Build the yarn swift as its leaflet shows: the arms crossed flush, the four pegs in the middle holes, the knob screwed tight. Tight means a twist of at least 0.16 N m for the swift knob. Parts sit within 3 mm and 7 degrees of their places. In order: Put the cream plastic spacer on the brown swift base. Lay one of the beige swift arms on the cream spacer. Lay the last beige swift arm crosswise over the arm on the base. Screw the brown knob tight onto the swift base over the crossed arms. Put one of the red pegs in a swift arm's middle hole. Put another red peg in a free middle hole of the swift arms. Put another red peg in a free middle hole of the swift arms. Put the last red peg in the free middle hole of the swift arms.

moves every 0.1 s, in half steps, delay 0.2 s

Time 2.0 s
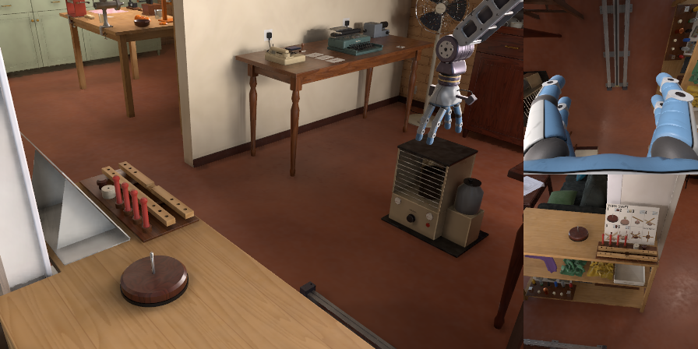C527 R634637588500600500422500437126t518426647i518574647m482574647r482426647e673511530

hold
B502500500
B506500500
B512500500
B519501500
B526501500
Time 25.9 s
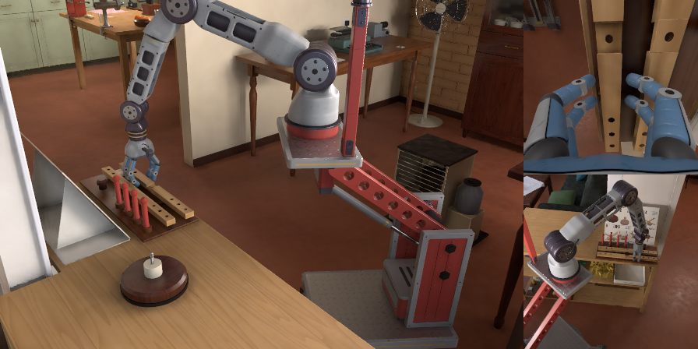C527 R398695623500600500424500435043t518471646i518530647m482530647r482470646e444550617

Rt500501500i500498500m500498500r500501500
Rt500504500i500495500m500495500r500505500
Ri500495500
Rt500504500i500495500m500495500r500505500
Rt500504500i500495500m500495500r500505500
Rt500504500i500495500m500495500r500505500
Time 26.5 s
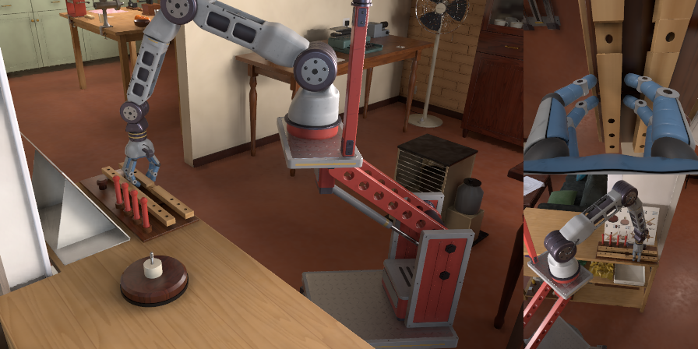C527 R398695623500600500424500435035t518474646i518526647m482526646r482474646e444550617

Rt500504500i500495500m500495500r500505500
Rt500504500i500495500m500495500r500505500
Rt500501500i500498500m500499500r500501500
Rt500509497i500485495m500486495r500514495
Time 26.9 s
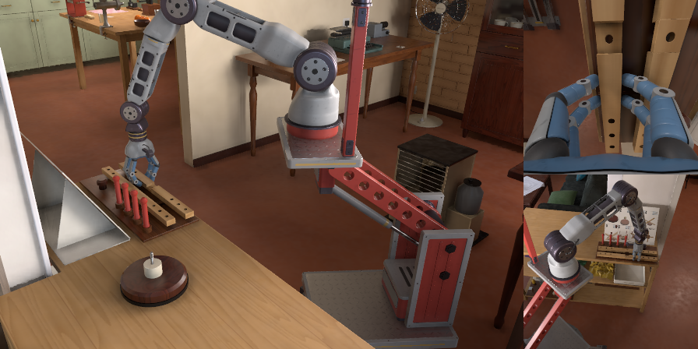C527 R398695623500600500424500435027t518478647i518522647m482522647r482478647e444550617

Rt500518493i500473488m500474489r500526489
Rt500524489i500466482m500466483r500534483
Rt500523490i500467483m500468484
hold
Rt500522490r500532484
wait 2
R500498500
R500488500
R500476500
R500470500
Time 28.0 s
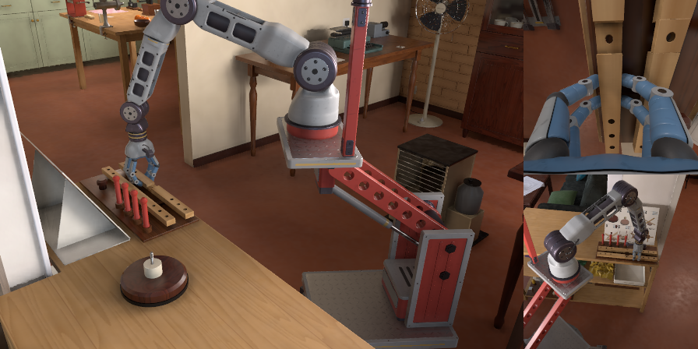C527 R398695623500600500424500435023t518480646i518520646m482520646r482480646e444550617

R500470500
R500482500
R500492500
hold
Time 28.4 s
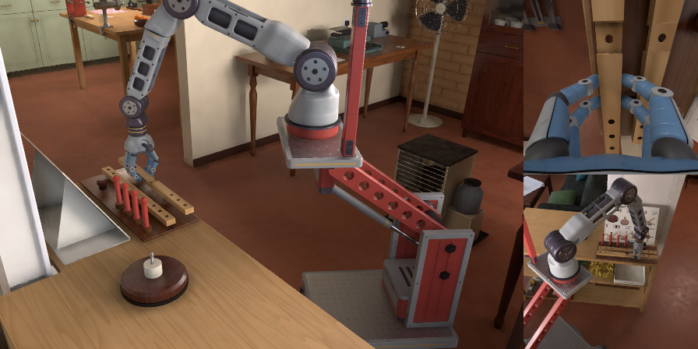C527 R398689623500600500424500435024t518480646i518520646m482520646r482480646e446545617

hold
R500476496
R505450488500498500500
R516434467500492500500
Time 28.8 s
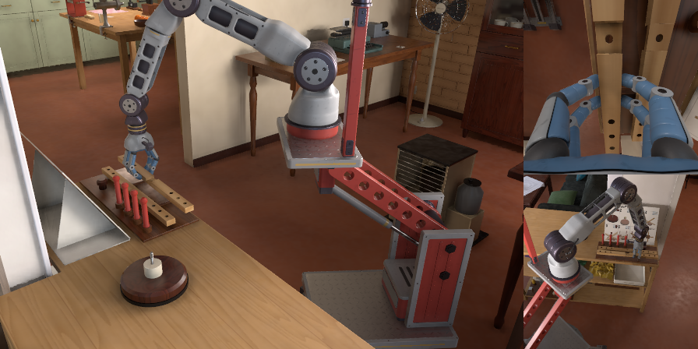C527 R398687623500600500424500435024t518480646i518520646m482520646r482480646e446544617

R526436442498488498500
R534448423498486498500
R537464413500482498500
R540472410500482498500
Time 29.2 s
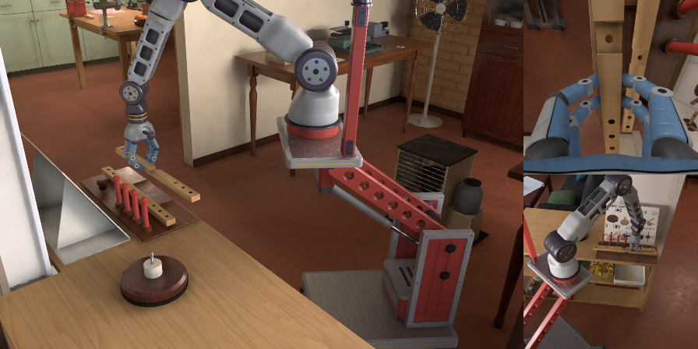C527 R404674612500600500429500430023t518480646i518520646m482520646r482480646e453532609

R542476408498482498500
R542476408498482498500
R542476408498482498500
R542476408498480500500
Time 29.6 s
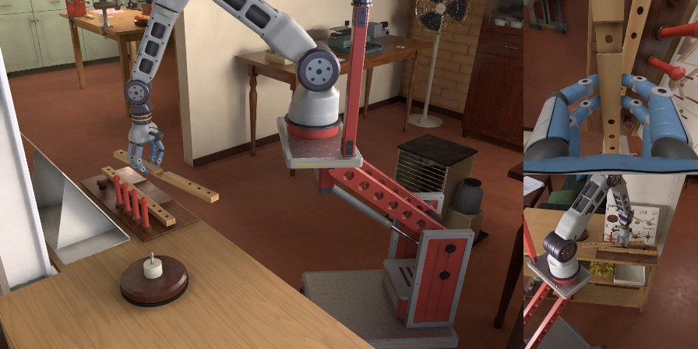C527 R413669592501600500439501421023t518480646i518520646m482520646r482480646e458524596

R542478408498480500500
R542478406498482498500
R540478406498482498500
R538478406498482498500
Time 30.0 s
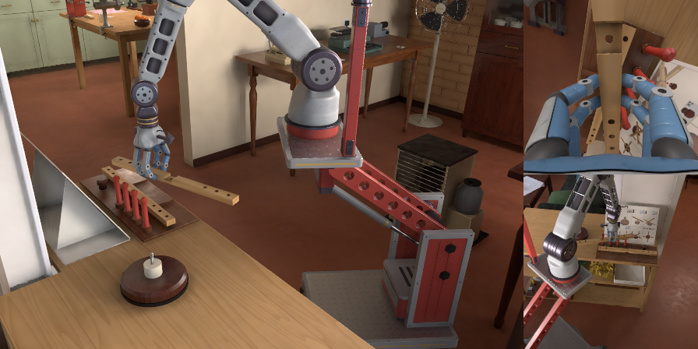C527 R422664571500600500451500413023t518480646i518520646m482520646r482480646e465519584

R536480405500482498500
R532482403500480498500
R529484400498480498500
R523486400498480498500
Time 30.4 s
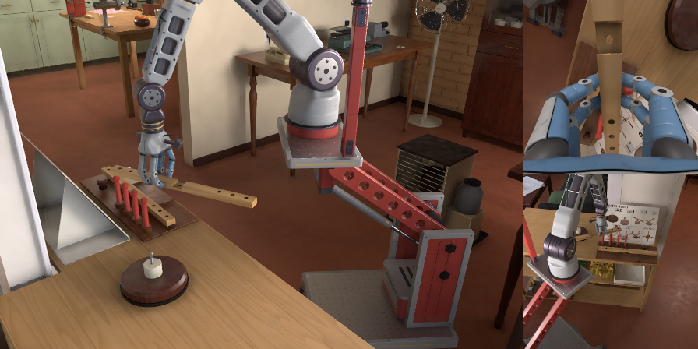C527 R430660550501600501464501407023t518480646i518520646m482520646r482480646e473517571

R517490399498480498500
R509494398498480500500
R501500398498482500500
R485510400498482498500
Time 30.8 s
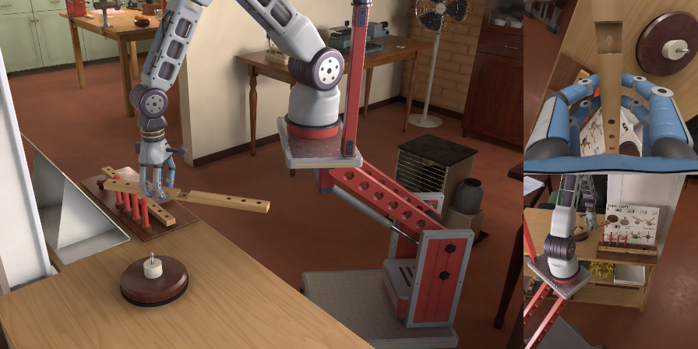C527 R433658528501600500479501402023t518480646i518520646m482520646r482480646e477518560

R468518404498482498500
R455526413498484500500
R446530418498486500500
R444534424498488500500
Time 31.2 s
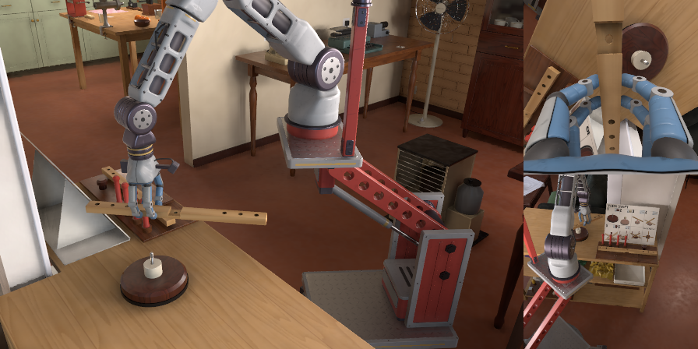C527 R428661508502600500492500400023t518480646i518520646m482520646r482480646e475529548

R449538432498488500500
R467540454498492500500
R482538476500496500500
R493522491
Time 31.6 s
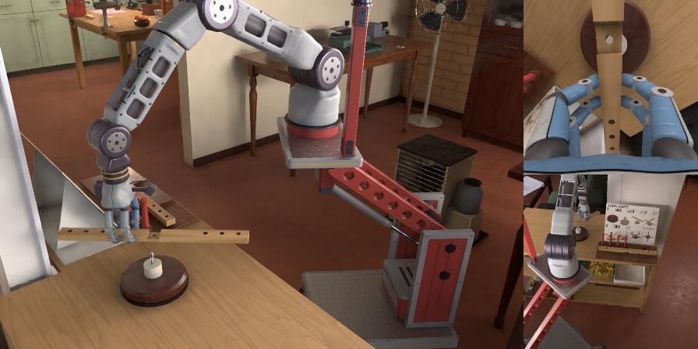C527 R417670494503600500500500400023t518480646i518520646m482520646r482480646e469545541

hold
hold
hold
R502506500
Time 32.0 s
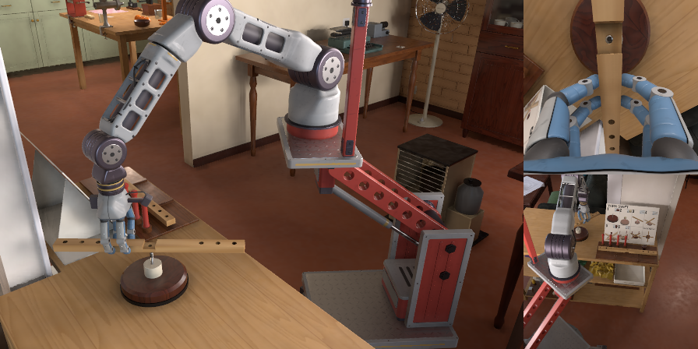C527 R416673492502600500500500400023t518480646i518520646m482520646r482480646e468548540

R502512500
R500520500
R500522500
R500514500
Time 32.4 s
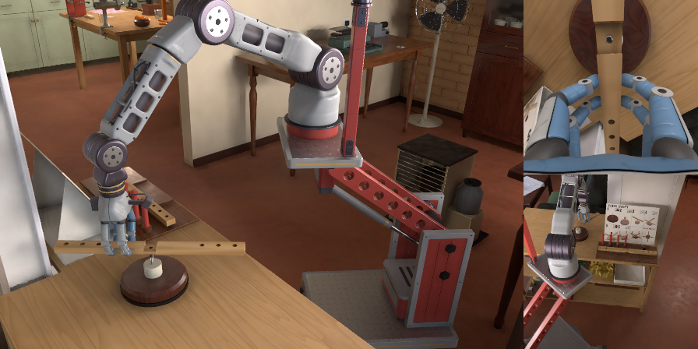C527 R417675492502600500500500400023t518480646i518520646m482520646r482480646e467550539

hold
hold
R498506500
R498514500
R500522502
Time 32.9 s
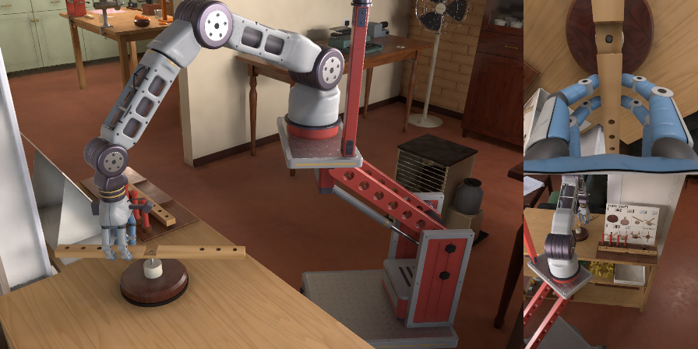C527 R416677492502600500500500400023t518480646i518520646m482520646r482480646e467551539

R500524500
R500524500
R500518500
hold
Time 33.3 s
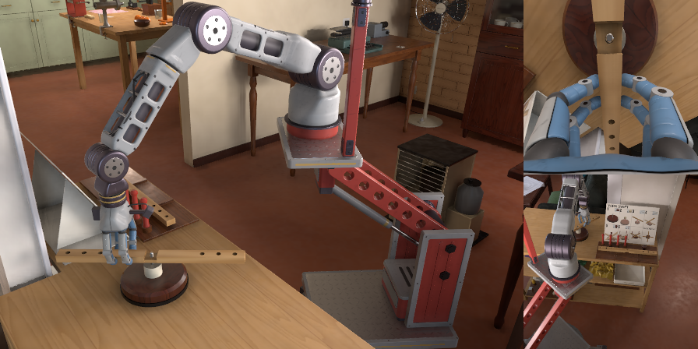C527 R416682492502600500500500400023t519480646i518520646m482520646r482480646e466555538

hold
R500500500
hold
Rt500517493i500474489m500476490r500525490
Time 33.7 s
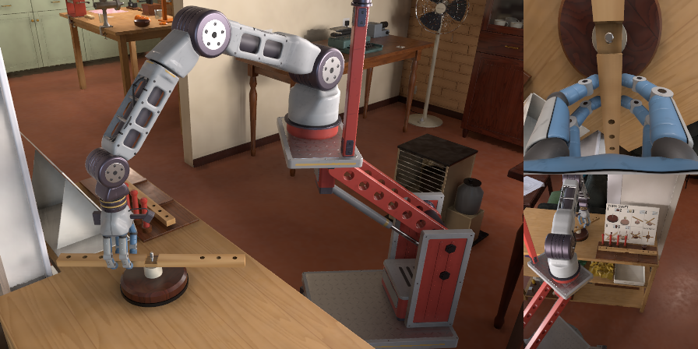C527 R416684492502600500500500400023t519480646i518520646m482520646r482480646e465556537

Rt500506498i500491497m500491497r500509497
R500500500500498500500t500499500i500500501m500500501r500500501
Ri500501500m500501500r500499500
R500502500500500500500t500499500
Ri500500499m500500499r500500499
Rt500497500i500502500m500502500r500498500
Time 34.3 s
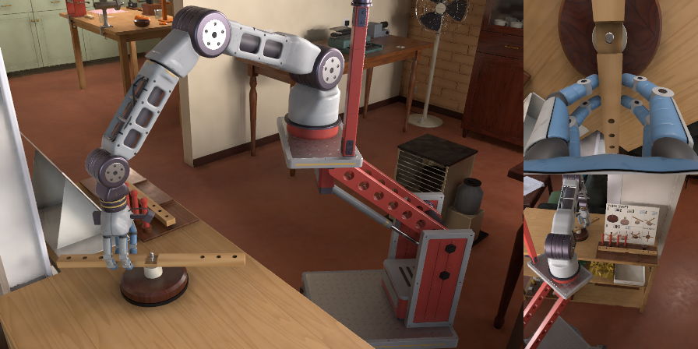C527 R416684492502600500501500400028t519478646i518522647m482522647r482478647e465556537

R500500500t500493500i500507500m500507500r500494500
Rt500493500i500508500m500508500r500493500
Rt500496500i500505500m500505500r500495500
hold
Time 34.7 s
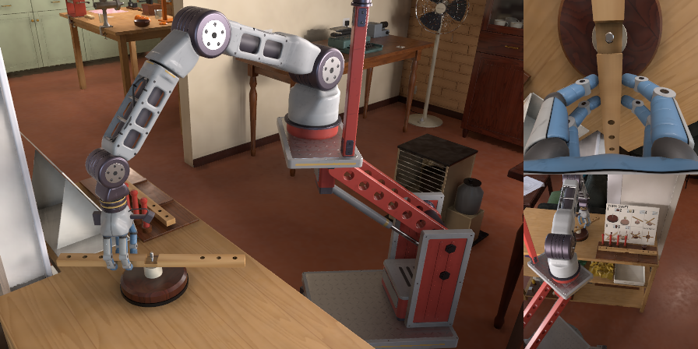C527 R416684492502600500501500400036t518473646i518525647m482525646r482475646e465556537

hold
R499482506500502502500
R496458516500504502500
R490448541500510502500
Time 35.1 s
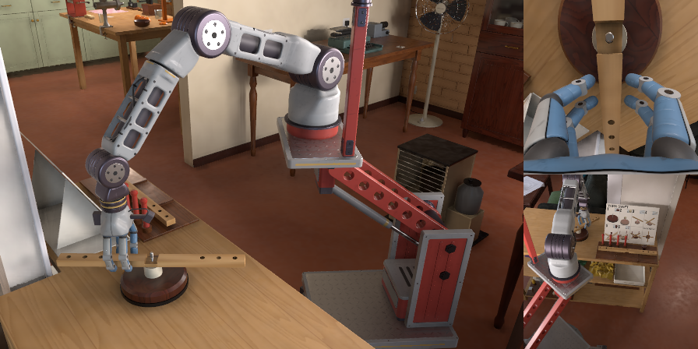C527 R416684493502600500501500400042t518471646i518529647m482529646r482471646e466554538

R482454571500516502500
R478464592500520502500
R477474602502522500500
R477480604502522500500
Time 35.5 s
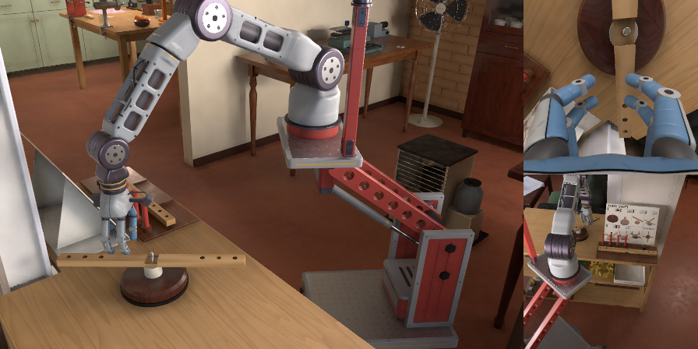C527 R414673504500600499492499400042t519471646i518529647m482529646r482471646e465543547

R477482604500522500500
R475482604500522500500
R475482604500522500500
R475482604502524500500
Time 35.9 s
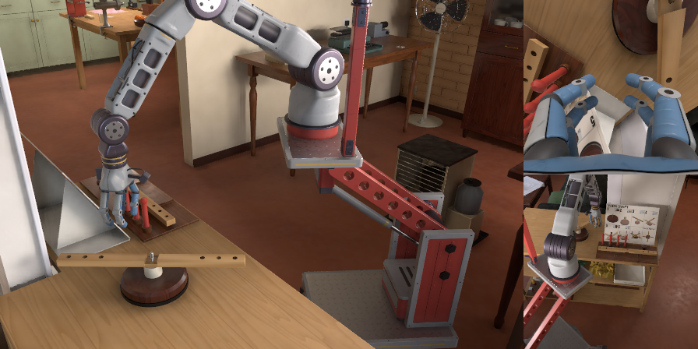C527 R409669526500600499475499403042t519471646i518529647m482529646r482471646e462535560

R475484604502524498500
R475486604500522498500
R477486604500522500500
R477488604502522500500
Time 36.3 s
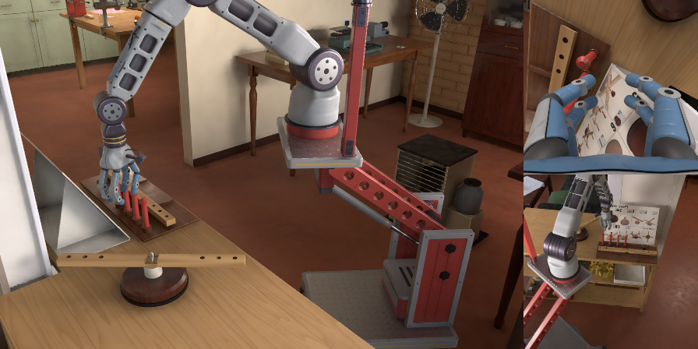C527 R403666549500600500459500409042t518471646i518529647m482529646r482471646e459530574

R475490606502522500500
R475494606500522500500
R477496604500524500500
R475504604502524500500
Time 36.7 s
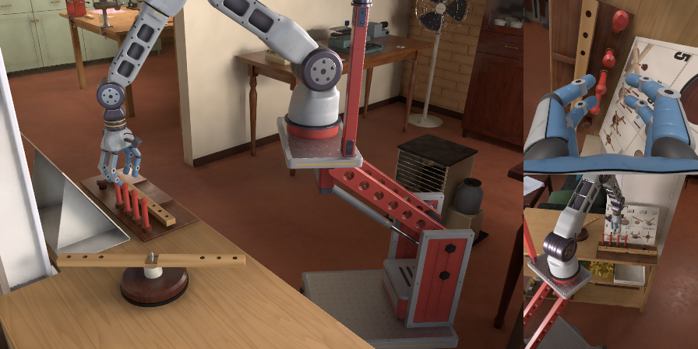C527 R398663572500600500444500417042t518471646i518529647m482529646r482471646e457528587

R475512604502522500500
R477532598500520500500
R479550588500518500500
R485572567502514500500
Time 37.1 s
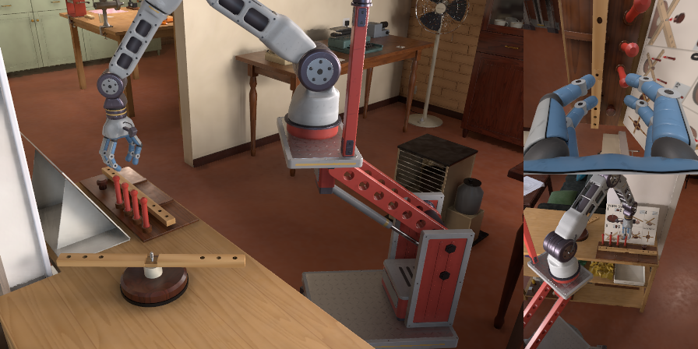C527 R392665595500600500431500428042t518471646i518529647m482529646r482471646e453532600

R491586545502510500500
R495582524
R497562510500502502500
R500534502
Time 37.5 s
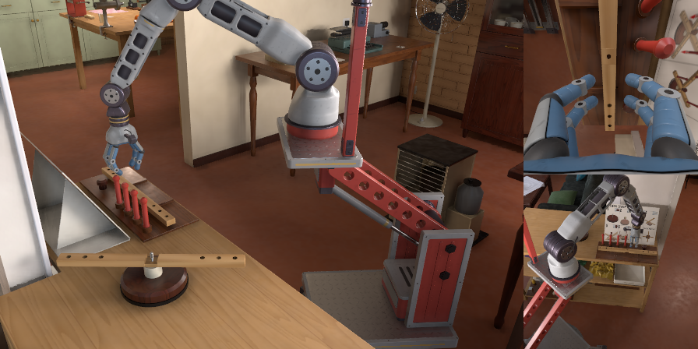C527 R390681608501600500424501435042t518471646i518529647m482529646r482471646e445545607

R500514500
hold
hold
R500508500
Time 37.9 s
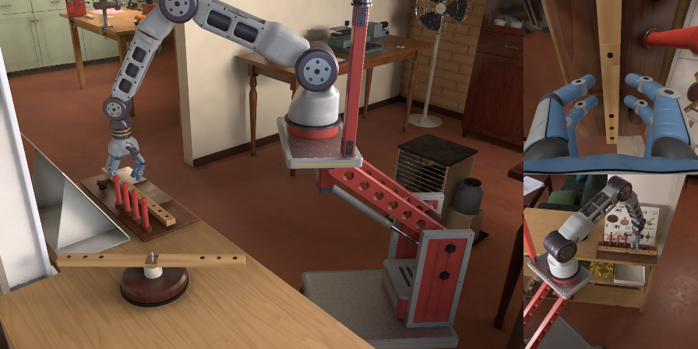C527 R389687608500600500424500435042t518471646i518529647m482529646r482471646e444548607

R500518500
R500528500
R500532500
R500528500
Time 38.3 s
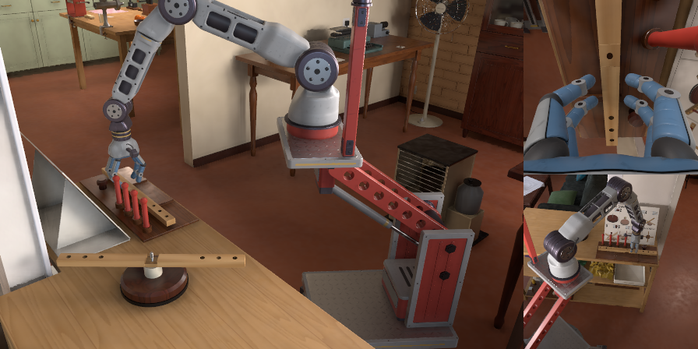C527 R389690608500600500424500435042t518471646i518529647m482529646r482471646e443551607

R500518500
hold
hold
R500500498
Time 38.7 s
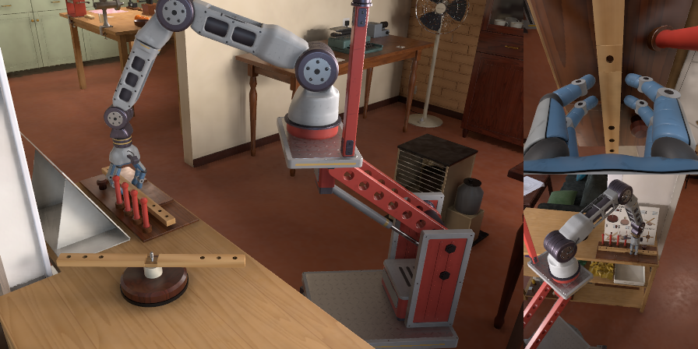C527 R389695608500600500424500435042t518471646i518529647m482529646r482471646e441554607

hold
hold
hold
Rt500503500i500496500m500497500r500503500
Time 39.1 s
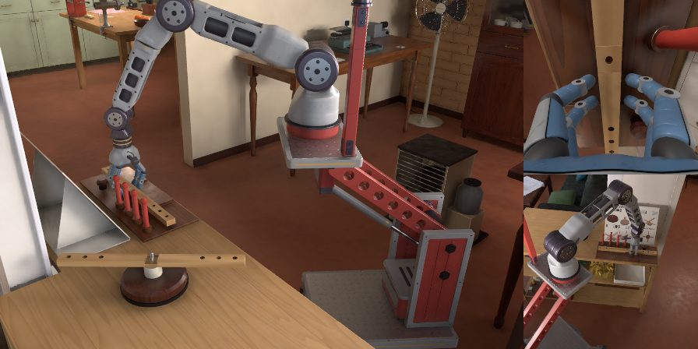C527 R389695608500600500424500435042t519471646i518529647m482529646r482471646e441554607

Rt500504500i500495500m500496500r500504500
Rt500504500i500495500m500496500r500504500
Rt500504500i500495500m500496500r500504500
Rt500504500i500495500m500496500r500504500
Rt500504500i500495500m500496500r500504500
Rt500504500i500495500m500496500r500504500
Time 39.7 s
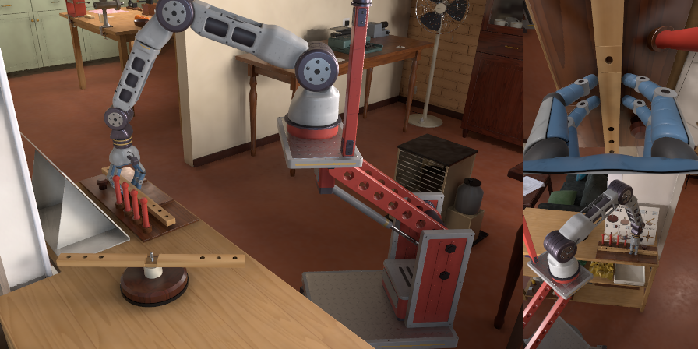C527 R389695608500600500424500435031t518476646i518523647m482524646r482476646e441554607

Rt500499500i500499500m500496500r500499500
Rm500499500r500499500
Rt500509497i500486495m500488496r500513496
Rt500519494i500474489m500476490r500526490
Rt500525489i500465482m500467483r500535483
Rt500523490m500468484r500533484
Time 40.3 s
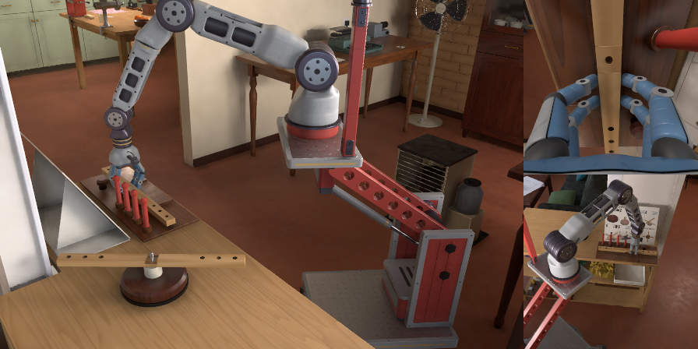C527 R389695608500600500424500435025t519478646i518520647m482520646r482478646e441554607

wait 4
R500498500
R500488502
R500476502
R500470500
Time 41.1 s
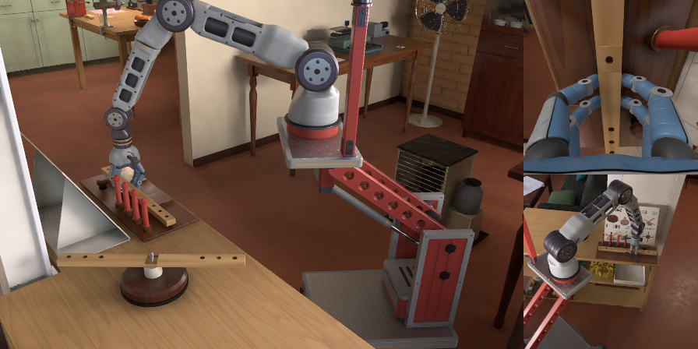C527 R389694608500600500424500435023t519480646i518519646m482519646r482480646e442553607

R500470498
R500482500
hold
hold
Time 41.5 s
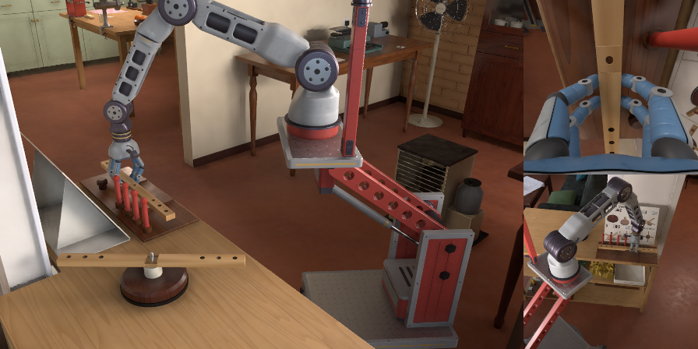C527 R389689608499600500424500435023t519480646i518519646m482519646r482480646e443549607

hold
R500474498
R503448494500502498500
R508426483500504500500
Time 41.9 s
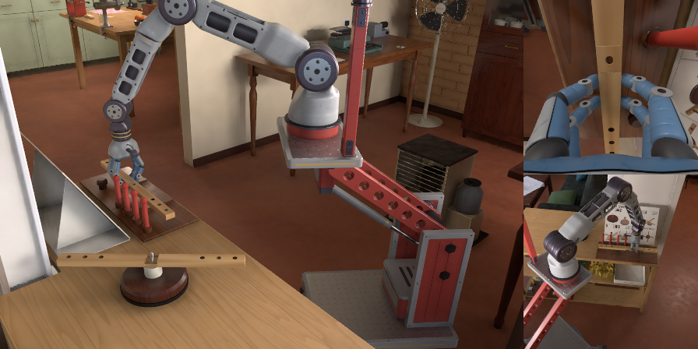C527 R389687608500600500424500435023t519480646i518519646m482519646r482480646e444548607

R516418467500506500500
R528422449498510500500
R535438433498514498500
R541454422498516498500
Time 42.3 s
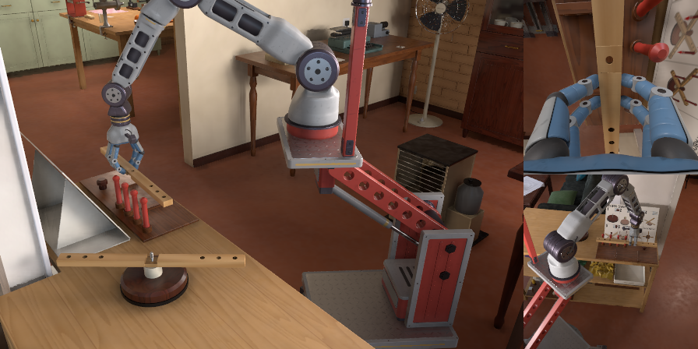C527 R393671601499600500421499439023t519480646i518519646m482519646r482480646e451534603

R543468414500516500500
R548480413500518500500
R548486411498518498500
R546490410498518498500
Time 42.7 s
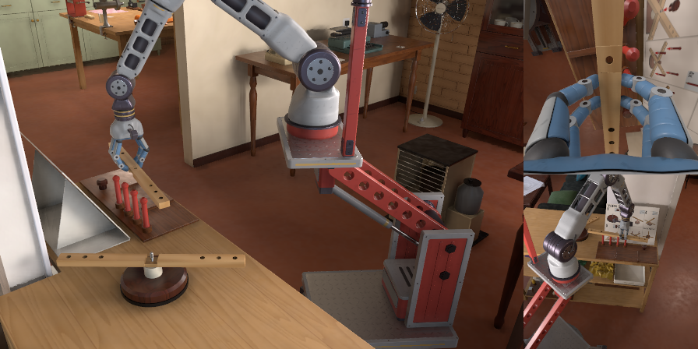C527 R402663583499600500414499449023t519480646i518519646m482519646r482480646e458525592

R546494408498518500500
R544494408498518500500
R544498408498518500500
R542500408498518500500
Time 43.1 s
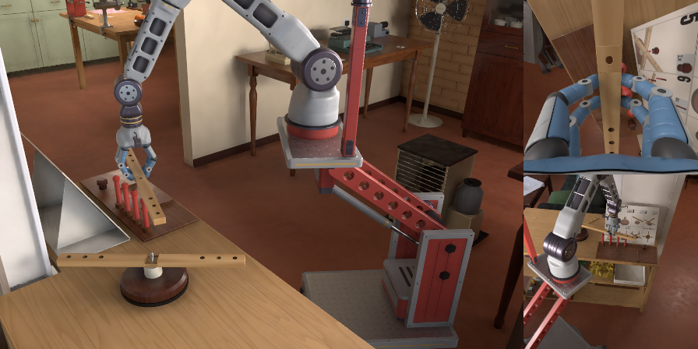C527 R412662564499600499408499462023t519480646i518519646m482519646r482480646e464522580

R540500408498518500500
R536504405498518498500
R536508405498518498500
R534512405498516500500
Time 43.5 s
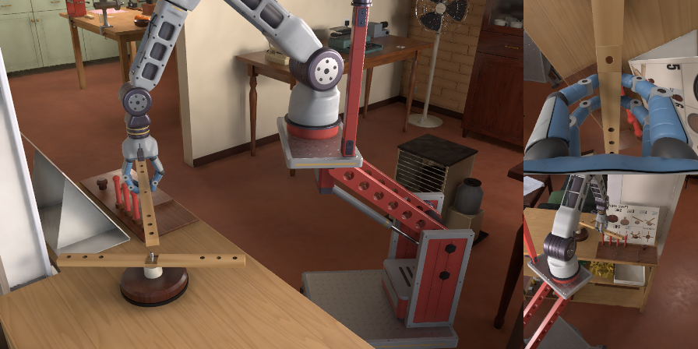C527 R421662543499600499403499475023t519480646i518519646m482519646r482480646e469522568

R532512405498516500500
R528516404498518500500
R528518404498518500500
R528522408498516500500
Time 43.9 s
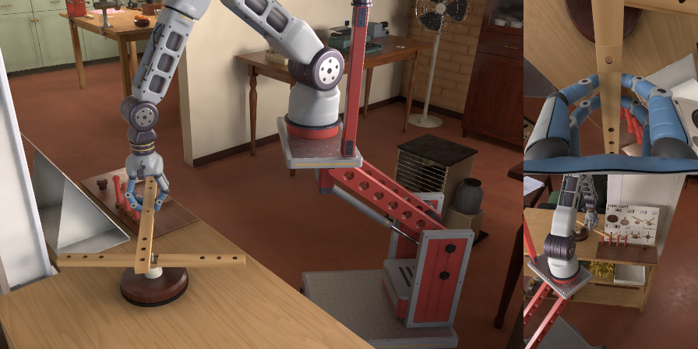C527 R428665522499600499401499488023t519480646i518519646m482519646r482480646e472526555

R525524418498516500500
R516530443498510500500
R509532471498506500500
R503520488
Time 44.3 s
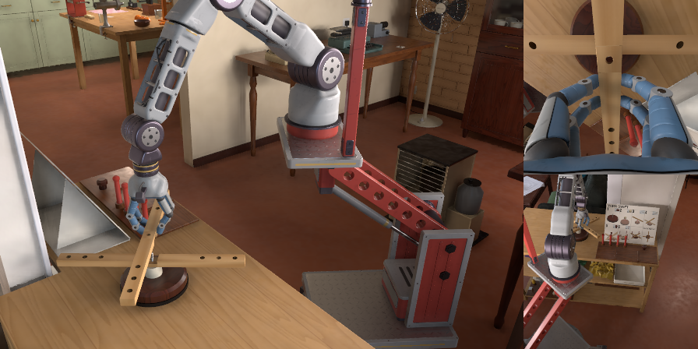C527 R433671505500600499400500499023t519480646i518519646m482519646r482480646e475533544

R500506496
hold
hold
R502508502500498500500
R504518504500498502500
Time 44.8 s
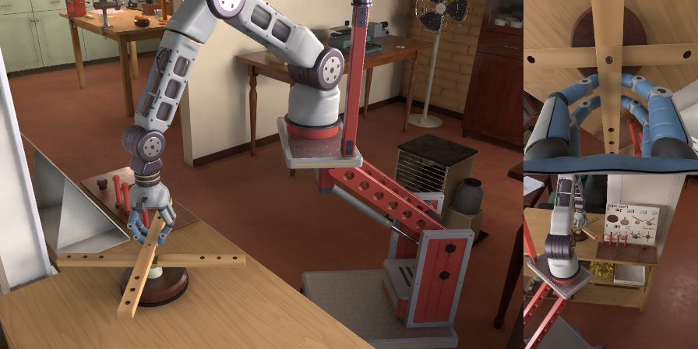C527 R433674504500600498400500500023t519480646i518519646m482519646r482480646e474535543

R504518502500498502500
R502510500
R500512500
R500514500
